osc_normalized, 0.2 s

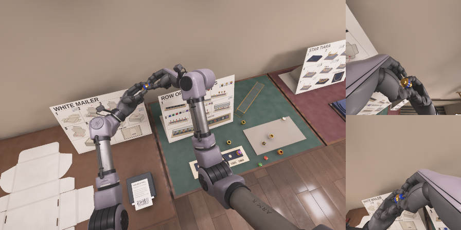R 657 -57 379, 5 89 -45, 97 -16 -21, 11, tips 15 34 124, 22 62 125, 5 60 125, -12 43 56, -28 41 51. L 658 -30 367, 0 -91 41, -93 14 33, 32, tips 15 -24 124, 23 -71 125, 5 -70 125, -11 -40 65, -27 -38 59. Base. Head -17 60. Camera 223 -20 877, 47 -15 -87, -30 -96 0

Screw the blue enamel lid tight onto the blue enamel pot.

[0.000, -0.001, -0.005, -0.020, -0.483, 0.218, 1.00, 0.000, 0.000, 0.000, 0.000, 0.000, 0.000, 0.000, 0.000, 0.000, 0.000, 0.000, 0.000, 0.000, 0.000, 0.000, 0.000, 0.001, 0.004, 0.012, 0.357, -0.166, 0.33, 0.000, 0.000, 0.000, 0.001, 0.006, 0.001, 0.000, 0.000, 0.000, 0.000, 0.000, 0.000, 0.000, 0.000, 0.000, 0.000, 0.000, 0.000, 0.000, 0.000]
